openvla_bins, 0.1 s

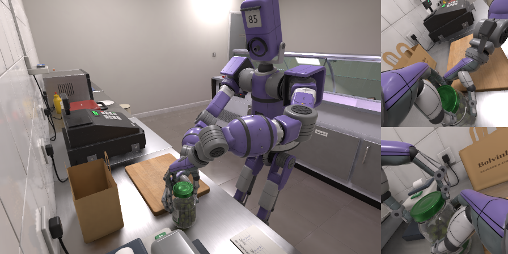R -22 261 743, 37 73 -58, -91 17 -38, 76, tips 15 4 125, 20 95 127, 4 95 125, -13 92 121. L -20 198 719, 2 93 37, 88 17 -45, 62, tips 15 -9 125, 21 -85 125, 4 -87 125, -13 -82 121. Camera 589, -2 -93 -38

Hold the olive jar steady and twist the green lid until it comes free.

128 128 128 128 128 128 163 128 129 128 128 128 128 128 128 128 128 129 128 128 128 128 128 120 125 126 128 127 127 128 128 128 128 128 128 128 129 128
